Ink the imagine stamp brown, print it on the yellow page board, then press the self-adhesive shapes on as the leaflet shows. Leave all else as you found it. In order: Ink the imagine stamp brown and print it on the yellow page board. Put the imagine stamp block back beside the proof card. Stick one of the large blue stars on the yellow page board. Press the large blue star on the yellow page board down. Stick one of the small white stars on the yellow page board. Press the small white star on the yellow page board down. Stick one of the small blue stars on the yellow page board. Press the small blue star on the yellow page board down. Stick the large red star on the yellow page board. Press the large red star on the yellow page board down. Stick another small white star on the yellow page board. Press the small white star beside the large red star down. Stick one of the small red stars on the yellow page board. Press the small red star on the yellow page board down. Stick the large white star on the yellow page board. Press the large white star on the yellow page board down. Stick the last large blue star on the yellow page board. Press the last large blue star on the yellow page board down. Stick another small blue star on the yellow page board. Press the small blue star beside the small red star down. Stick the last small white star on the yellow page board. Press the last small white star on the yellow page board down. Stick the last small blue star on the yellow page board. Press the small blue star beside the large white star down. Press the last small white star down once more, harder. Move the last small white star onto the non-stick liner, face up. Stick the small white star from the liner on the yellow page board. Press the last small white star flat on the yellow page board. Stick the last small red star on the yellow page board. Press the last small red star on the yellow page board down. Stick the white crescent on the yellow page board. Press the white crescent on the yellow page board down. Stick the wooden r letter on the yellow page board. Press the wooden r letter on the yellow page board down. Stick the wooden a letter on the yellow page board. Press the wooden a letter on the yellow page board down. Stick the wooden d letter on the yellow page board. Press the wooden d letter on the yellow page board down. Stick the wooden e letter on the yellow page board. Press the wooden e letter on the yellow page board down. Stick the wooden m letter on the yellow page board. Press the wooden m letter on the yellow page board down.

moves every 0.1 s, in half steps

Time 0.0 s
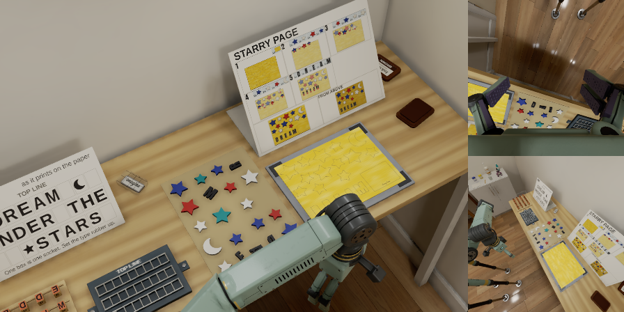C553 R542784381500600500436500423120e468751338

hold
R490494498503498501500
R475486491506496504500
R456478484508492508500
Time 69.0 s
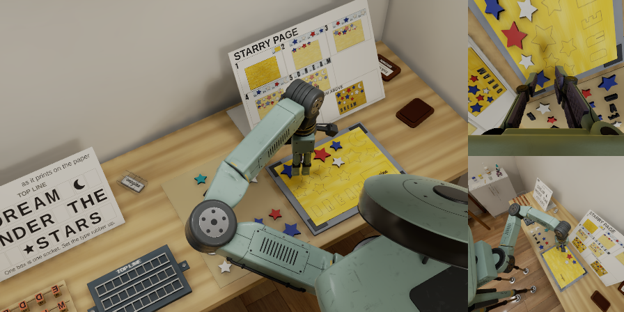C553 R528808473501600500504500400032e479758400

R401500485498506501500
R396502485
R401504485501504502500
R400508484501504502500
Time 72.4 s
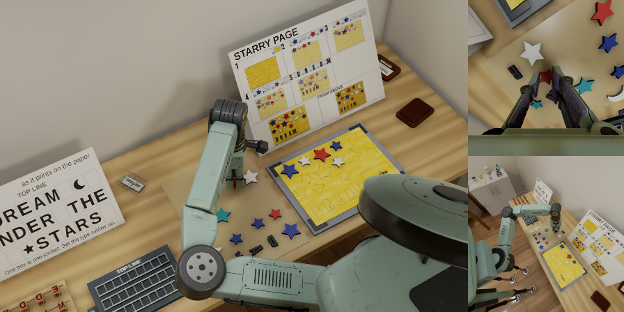C553 R489813467500600500499500400022e473768379

R584470508500484500500
R599480508500482500500
R603490509499480498500
R602496511499480498500
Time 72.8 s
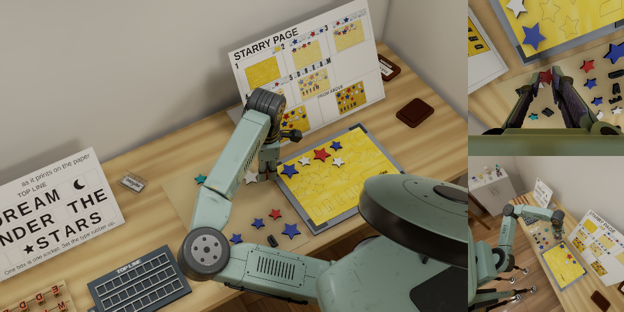C553 R512809469500600500515500401022e475761386

R607502511499480498500
R597508509500482500500
R581514507502486499500
R561518507501488497500
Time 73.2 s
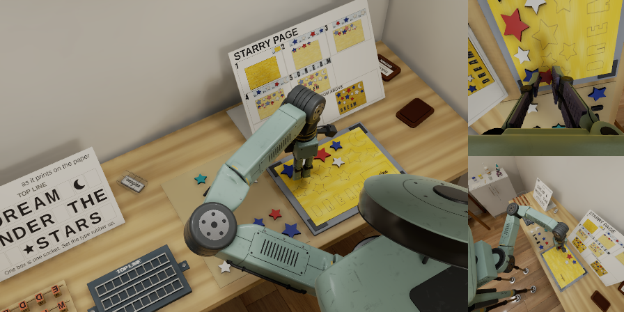C553 R532811471499600500527500404022e479756397

R536522502499492498500
R518518501
R507508501
hold
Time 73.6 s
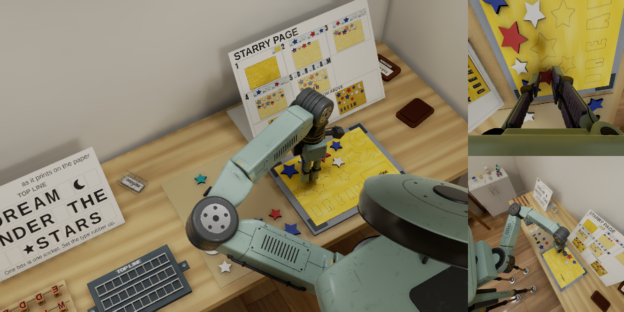C553 R536814471500600500530500405022e480757401

hold
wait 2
R498506501
R499512503
R501514502
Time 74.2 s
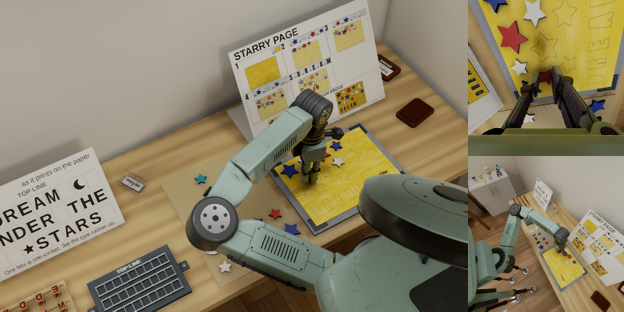C553 R535815472500600500530500405022e480757401

R500514500
R500512500
R500508500
R500504500
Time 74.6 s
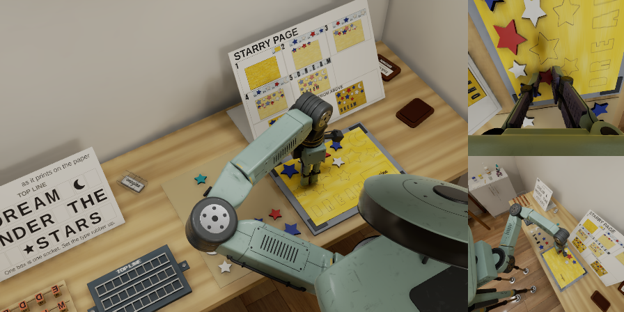C553 R536817471500600500530500405022e479758401

hold
hold
R500502500500498500510
R500502500500498500509
hold
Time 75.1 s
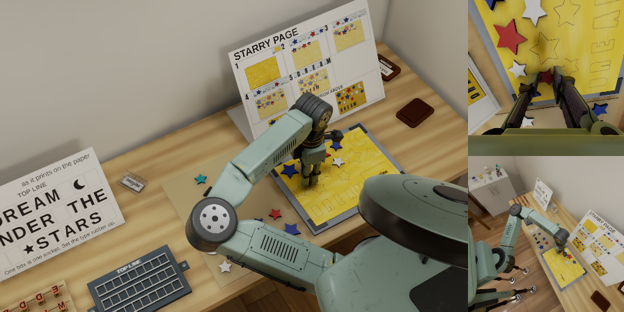C553 R535818471500600500531500405029e479758401

hold
hold
hold
R500494500
R500482500
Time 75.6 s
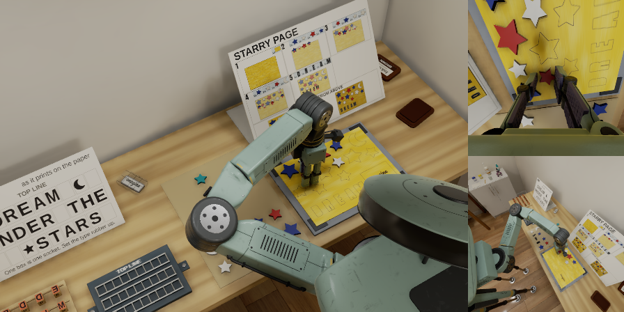C553 R536817471500600500530500405031e479758401

R502480490497500497500
R509490470490500496500
R509504470488500497500
R505512485
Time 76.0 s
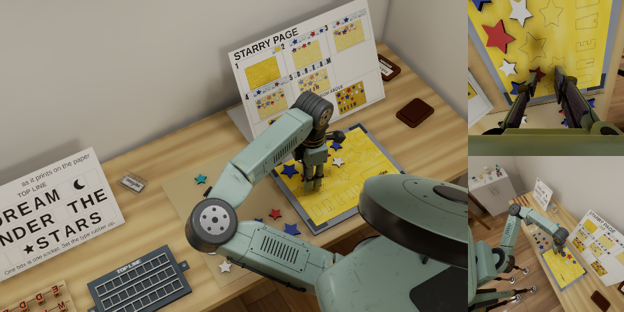C553 R537815467502600494530493405031e479758400

R502514495
hold
hold
R500496500
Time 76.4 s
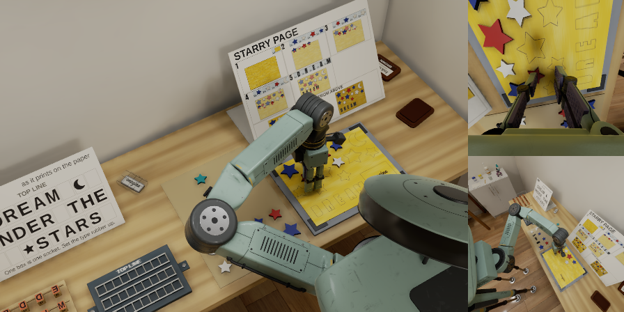C553 R537816467502600494530494405031e479758400

R496486500500500500500
R476474504505490502500
R451468508512480503500
R425474512510470504500
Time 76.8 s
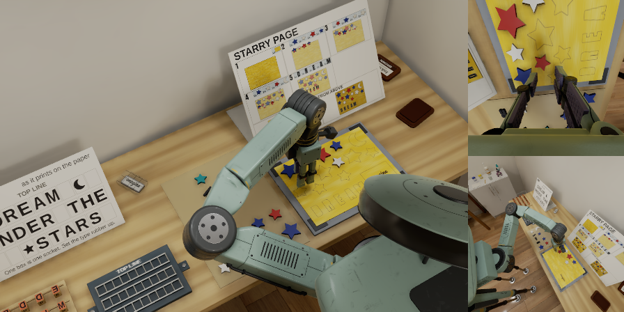C553 R530810468501600500540499408031e479756395

R407488515503464503500
R399498518500462500500
R404504519500462500500
R416508516500466500500
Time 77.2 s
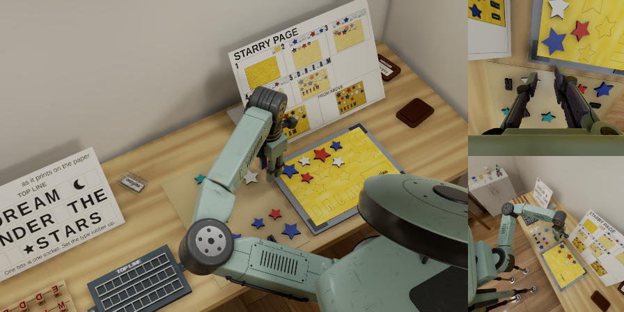C553 R509810472501600500564500423031e477756387

R429512512501472502500
R450516510501482502500
R470516506501488502500
R486510504
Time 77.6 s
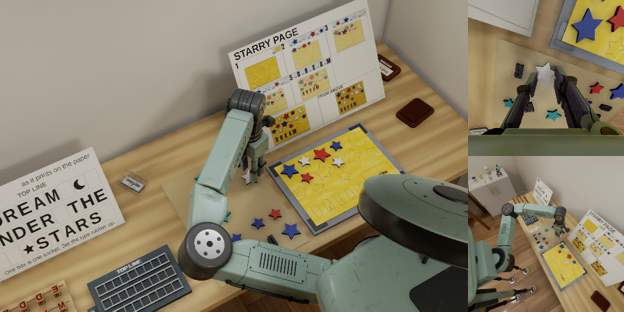C553 R499813473500600500573500432031e477758386

hold
hold
R500506500500500500512
R500512500
R502514499
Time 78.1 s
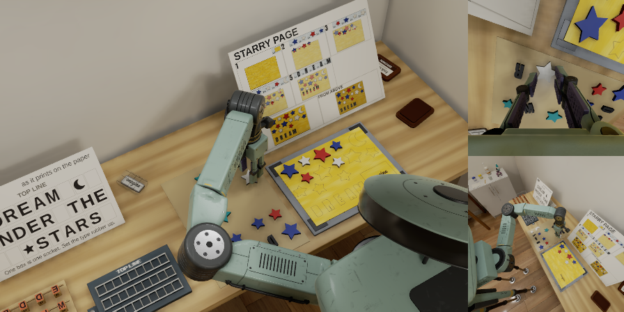C553 R499815474500600500574500433035e476759386

R503512501
R501516502
R500520500
R500516500
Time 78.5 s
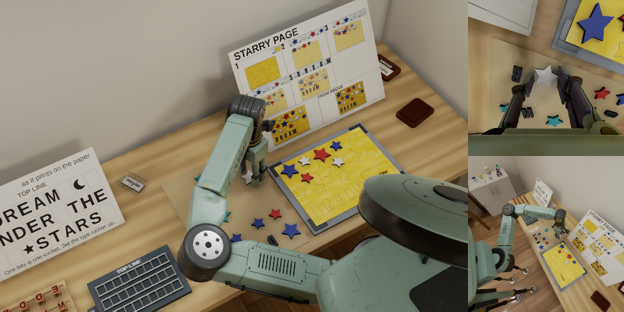C553 R499818474500600500574500432043e476760386

R500510500
hold
hold
hold
R500500500500500500486
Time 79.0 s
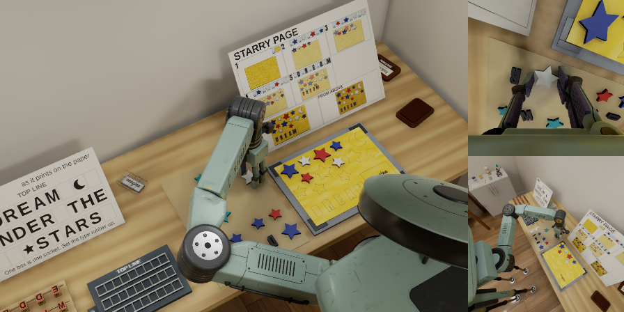C553 R499820474500600500574500433043e476761386

hold
hold
hold
hold
